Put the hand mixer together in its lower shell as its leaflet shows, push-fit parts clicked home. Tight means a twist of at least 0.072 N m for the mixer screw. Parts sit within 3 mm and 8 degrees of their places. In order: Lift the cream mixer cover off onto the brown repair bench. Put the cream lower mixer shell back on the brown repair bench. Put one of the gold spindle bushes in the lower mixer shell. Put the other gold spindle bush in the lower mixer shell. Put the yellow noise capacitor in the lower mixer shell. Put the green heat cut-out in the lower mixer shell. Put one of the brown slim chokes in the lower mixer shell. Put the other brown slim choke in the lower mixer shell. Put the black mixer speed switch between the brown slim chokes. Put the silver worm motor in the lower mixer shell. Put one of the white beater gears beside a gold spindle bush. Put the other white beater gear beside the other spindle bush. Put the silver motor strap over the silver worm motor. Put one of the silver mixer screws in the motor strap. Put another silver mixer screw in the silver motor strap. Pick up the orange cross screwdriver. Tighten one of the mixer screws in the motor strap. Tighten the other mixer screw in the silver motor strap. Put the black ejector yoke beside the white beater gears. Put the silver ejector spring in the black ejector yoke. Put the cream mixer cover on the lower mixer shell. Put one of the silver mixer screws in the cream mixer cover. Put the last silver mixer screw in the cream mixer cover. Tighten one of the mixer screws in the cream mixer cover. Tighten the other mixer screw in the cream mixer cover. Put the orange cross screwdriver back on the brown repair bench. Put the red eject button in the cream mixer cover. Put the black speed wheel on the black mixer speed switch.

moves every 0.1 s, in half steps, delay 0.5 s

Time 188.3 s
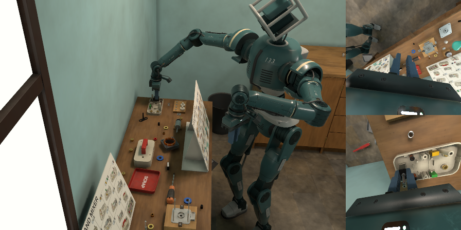C534 R481808746500600500493500400017e540710757 L566727534500600500425500434016e639689531

hold
hold
hold
hold
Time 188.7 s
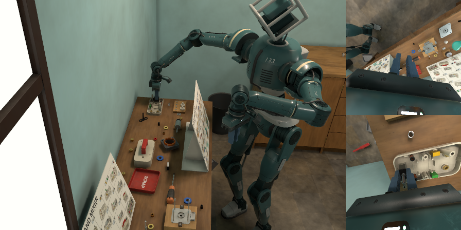C534 R481808746500600500493500400017e540710757 L566727534500600500425500434016e639689531

R500502500
R501502502496500500500
R499502503
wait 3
R500504500
R500506500
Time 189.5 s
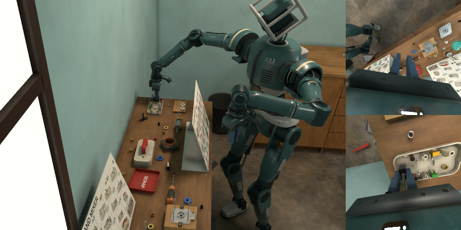C534 R480808746500600498493498400017e540710757 L566727534500600500425500434016e639689531

R500508500
R500510500
R500512500
R500500500
R500500500
hold
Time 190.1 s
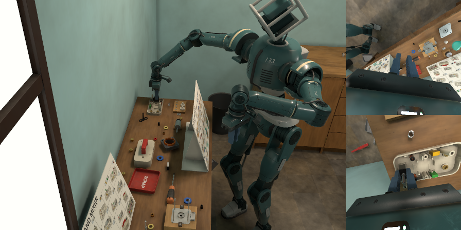C534 R480808746500600498493498400017e540710757 L567727534500600500425500434016e639689531

hold
hold
hold
R500502500
